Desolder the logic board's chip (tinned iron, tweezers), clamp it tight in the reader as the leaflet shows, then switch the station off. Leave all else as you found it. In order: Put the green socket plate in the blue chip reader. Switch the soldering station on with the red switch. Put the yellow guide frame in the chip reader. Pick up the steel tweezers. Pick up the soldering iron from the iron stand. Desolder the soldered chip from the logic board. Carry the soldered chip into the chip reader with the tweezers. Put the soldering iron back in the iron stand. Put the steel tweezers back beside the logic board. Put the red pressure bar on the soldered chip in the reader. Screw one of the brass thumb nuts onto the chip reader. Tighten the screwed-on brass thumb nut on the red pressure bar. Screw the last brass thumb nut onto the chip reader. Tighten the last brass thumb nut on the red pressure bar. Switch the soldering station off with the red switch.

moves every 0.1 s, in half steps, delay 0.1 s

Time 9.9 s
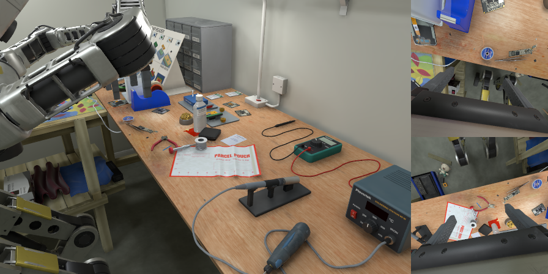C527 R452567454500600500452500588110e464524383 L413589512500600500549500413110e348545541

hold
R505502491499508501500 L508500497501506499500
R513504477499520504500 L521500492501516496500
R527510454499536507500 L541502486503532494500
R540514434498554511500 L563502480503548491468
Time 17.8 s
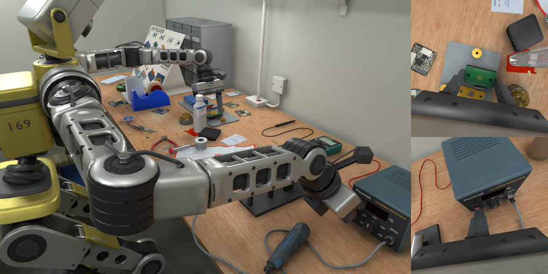C527 R572608368561576521533500406000e473558326 L504612511516595474413501451063e427562546

R510502504
R510502504
R500502500
hold
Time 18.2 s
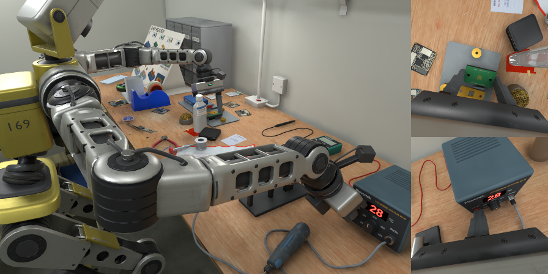C527 R572607369561577521533500406000e474558327 L504612511516595474413501451063e427562546

hold
hold
hold
hold
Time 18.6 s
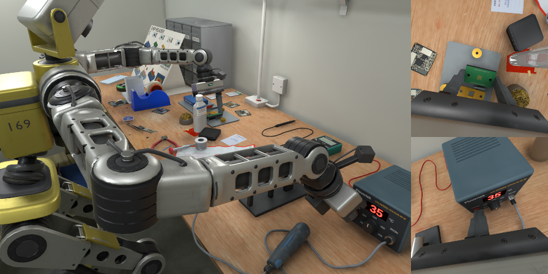C527 R572608369561576521533500406000e474558327 L504612511516595474413501451063e427562546

R491492495 L500490500
R478480488 L499480504500496500500
R463464479 L495468517503482503500
R454450479500500503500 L488464533506466505500
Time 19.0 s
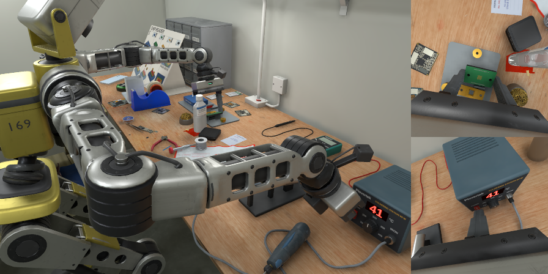C527 R570606368561576521533500406000e471558325 L504610512516595474413501450063e427561546

R462434497499496507500 L483466550507450507500
R474422522497492509540 L478472562509438508500
R483428550496490510540 L475476567509434511500
R488442574495490511540 L474474566507434512500e478468512
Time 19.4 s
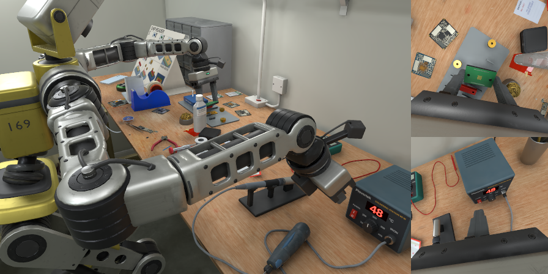C527 R562592367558579522535500406000e466559323 L501603521518597485436500423063e422556550

R487464592495490514518 L474474566506432514500
R486480602495490511500 L472472565505432513500
R486492605495490511500e558472543 L472472565503432514500
R486496599495490511500e554470545 L471472566500430514500
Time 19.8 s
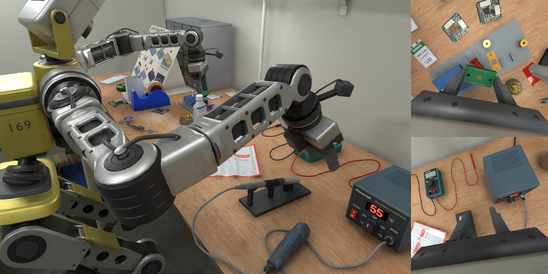C527 R559583385549584523542500409046e478555329 L495597536514599498481500402063e417550552

R490496578496492510500e542472540 L471472563499430513500
R492498553497494506500e529482530 L472476559498434514500
R497498527e515492517 L477478547498448511500
Re504500504 L484484532499462507500
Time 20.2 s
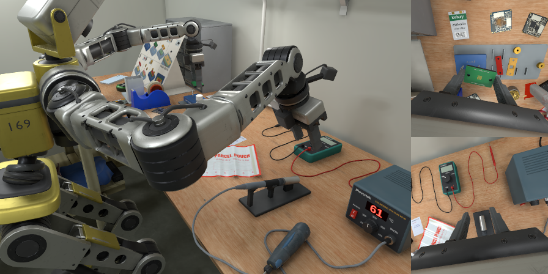C527 R557582403541588522548500412046e487550338 L489591549503600501532500405063e416547553

L492490517500480503500
L497498506499494501500
hold
L501500499500500500500
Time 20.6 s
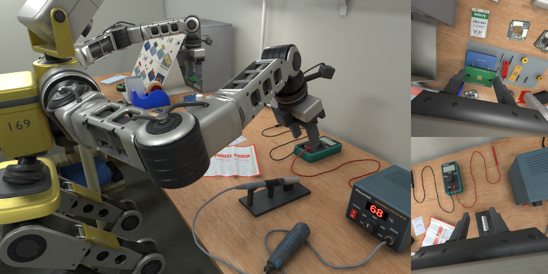C527 R556582404541588523548500412046e487550338 L486589554500600500549500413063e415545553

R500500500
hold
hold
L500508500
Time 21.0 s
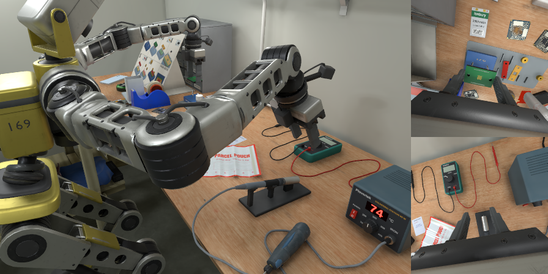C527 R556582404541588523548500412046e487550338 L487589554499600500549501413063e416545553

L501520501
L503532500501498501500
L503540500503498503500
L503538500
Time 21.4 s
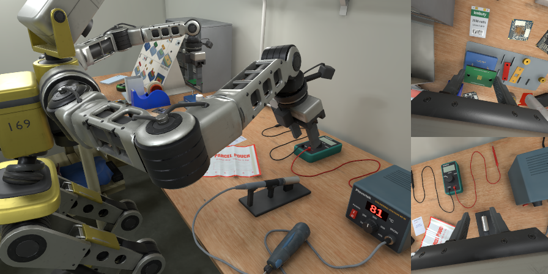C527 R556582404541588523548500412046e487550338 L487593554499600501549501413063e416547553

L503528500
L500518500
L500510500
L500504500500498500500
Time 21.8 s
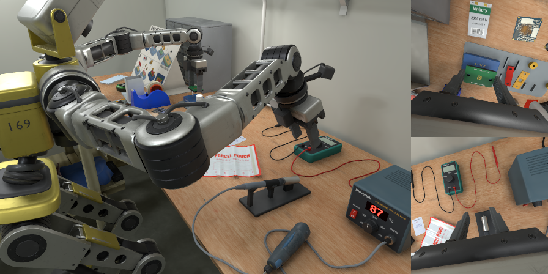C527 R556582404541588523548500412046e487550338 L487600554498600502549502413063e416550553

hold
hold
hold
L500502500
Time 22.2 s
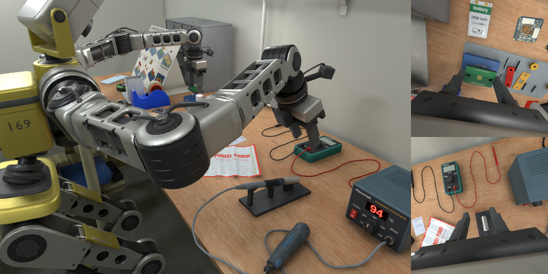C527 R556582404541588523548500412046e487550338 L487600554498600502550502413063e416550553

L500504500
L500508500
L500510500
L500512500
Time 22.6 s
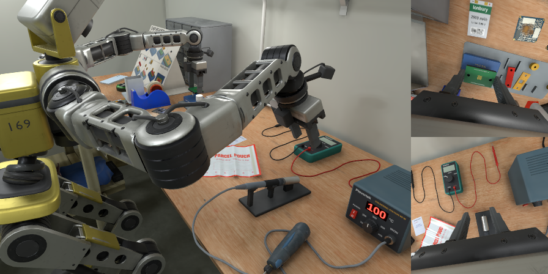C527 R556582404541588523548500412046e487550338 L487601554498600501550502413063e416551553

L499516501
L500500500500500500500
hold
hold
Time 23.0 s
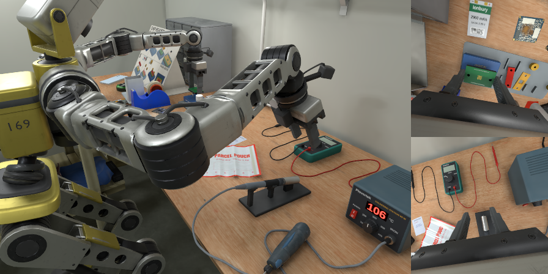C527 R556582404541588523548500412046e487550338 L487601554499600501550502413063e416551553

hold
hold
hold
hold
